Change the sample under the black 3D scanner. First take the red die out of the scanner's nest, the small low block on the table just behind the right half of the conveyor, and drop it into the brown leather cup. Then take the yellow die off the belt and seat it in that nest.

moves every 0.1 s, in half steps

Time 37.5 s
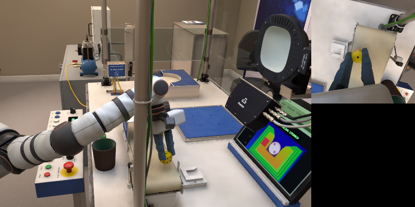C523 R512621426523594474427499432027e449592405

R520478528503460508500
R529494531506450508500
R532502531508448507500
R532506528506448502500
R533504526506448500500
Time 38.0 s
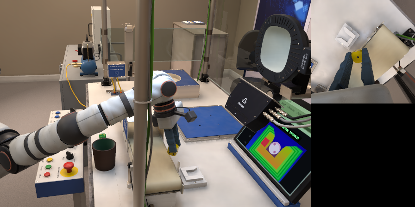C523 R521618435526596491469499405027e451589413

R536502526504448498500
R537502524502450494500
R538504523502452491500
R541510523501454490500
R547528520499462489500
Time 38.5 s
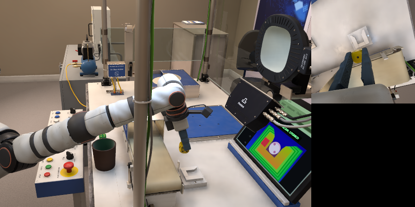C523 R532620441532595505515501401027e455592420

R551552518501474490500
R540572512500486494500
R526578504
R511570502
R500552503
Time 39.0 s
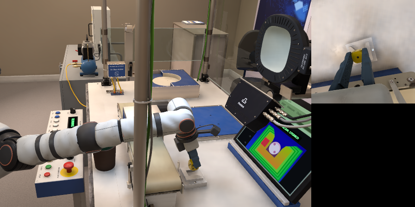C523 R541638443534594508524499403027e459601421

R496526502
R494508500
hold
hold
hold
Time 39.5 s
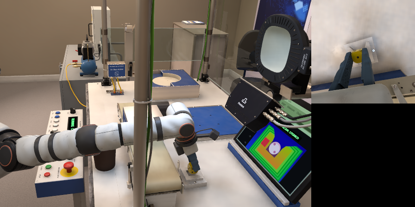C523 R541641444535593508524500403027e459602419

hold
R496498499
hold
R494498500
hold
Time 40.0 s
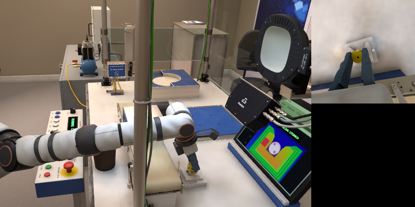C523 R541641444535593508524500403027e459602419

hold
hold
R496504499
R496508499
R497512500501500498500
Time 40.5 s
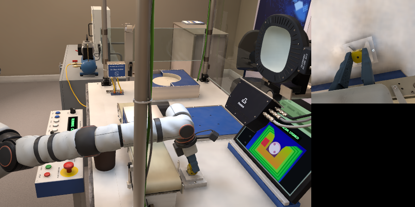C523 R541643443535593508524500403027e459602418

R496512502
R494512500
R494512500
R494508500
hold
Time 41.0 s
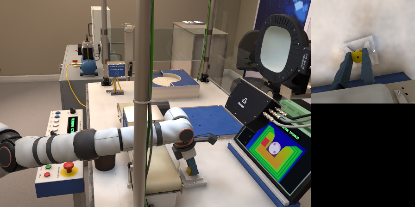C523 R540645443535593509524500403027e459603416

hold
hold
R497504500499500502507
hold
R497502500
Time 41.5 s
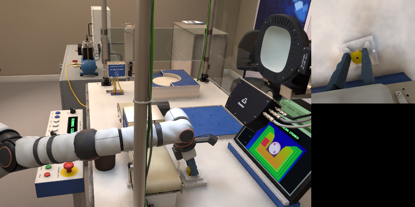C523 R540646443535593509524500403034e459603416

hold
R496490499500500500540
R497478497498500499540
R497464497500500497540
R497450497500500500521
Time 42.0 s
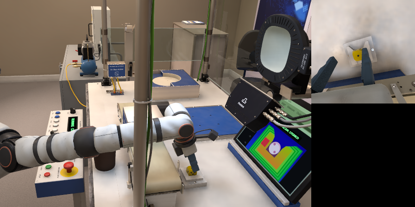C523 R540642443535593508524500403074e459602417

R491434498
R482420503
R467414501500500500500
R456418496
R445422489
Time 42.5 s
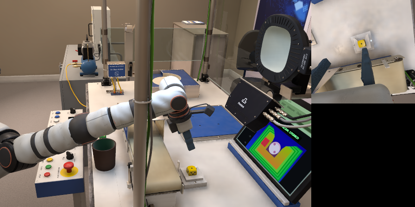C523 R533618442535593509524500403096e456594420

R440426487500498503500
R438432486499500502500
R441440483
R455458485
R480482493
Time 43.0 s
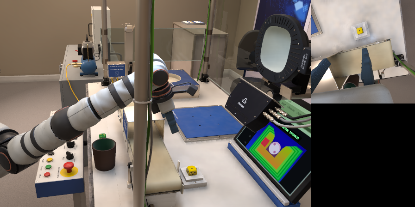C523 R519603438535593509524500403096e448586413

hold
hold
hold
R494498500
hold
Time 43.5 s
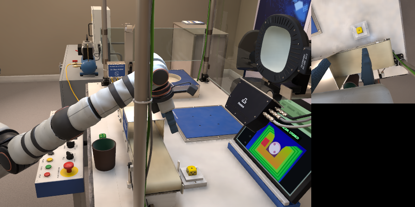C523 R519603438534594508524500403096e448586413

hold
hold
hold
hold
hold
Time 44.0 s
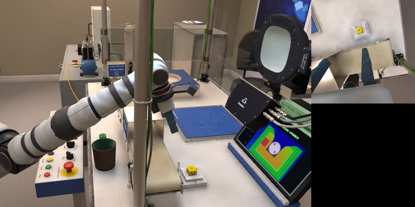C523 R520603438534594508524500403096e448586413

hold
hold
hold
hold
hold
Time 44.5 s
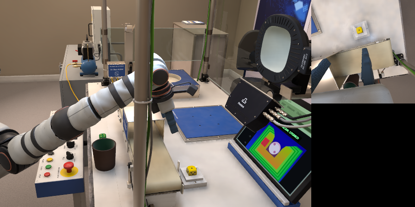C523 R520603438534594508524500403096e448586413

done
